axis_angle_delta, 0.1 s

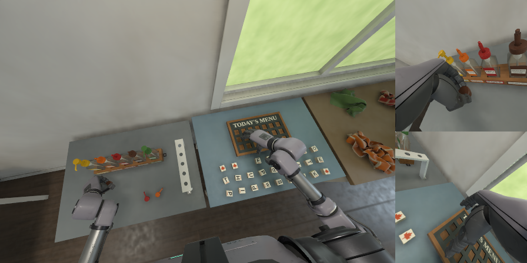R 349 -326 1011, 0 0 -100, 91 42 0, 96, tips 15 -12 123, 26 105 124, 5 106 125, -16 106 122, -40 102 103. L 306 446 974, 0 0 -100, -78 -63 0, 20, tips 19 -25 125, 22 -61 126, 5 -58 124, -12 -43 56, -28 -40 51. Base. Camera 214 -10 1710, 35 -7 -93, -20 -98 0

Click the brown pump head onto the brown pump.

right position: 0.1 -0.3 0.1; rotation: -0.97 -0.25 0.07 0.1; thumb: 0.0 0.0 0.0; index: 0.0 0.0 0.0; ring: 0.0 0.0 0.0
left position: 0.1 -0.3 -0.1; rotation: -0.96 -0.06 -0.26 0.1; gripper: 0.4; thumb: 0.8 -5.9 -4.0; index: -0.3 3.4 -1.8; middle: 0.0 2.3 -1.5; ring: 0.0 0.0 0.0; little: 0.0 0.0 0.0
base: 1.6 -3.2 0.0
